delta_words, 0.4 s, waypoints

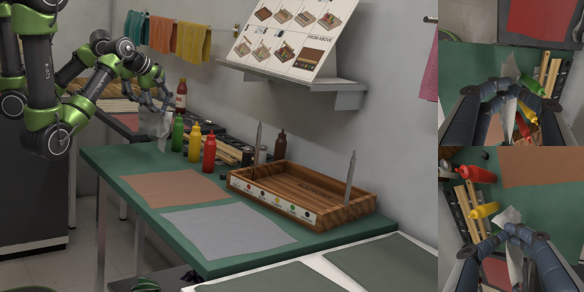R -155 351 1516, 29 94 19, -80 34 -50, 0, tips 0 -10 142, 12 -3 145, -12 2 143. L -244 351 1659, 28 94 18, 80 -33 50, 0, tips 0 5 141, 12 -7 142, -12 4 145. Base. Camera 532, 3 28 96, 100 -10 0

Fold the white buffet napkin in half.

R up 2t500515493i500485491m500490495 L up 3t500487493i500506498m500513491 B500500500
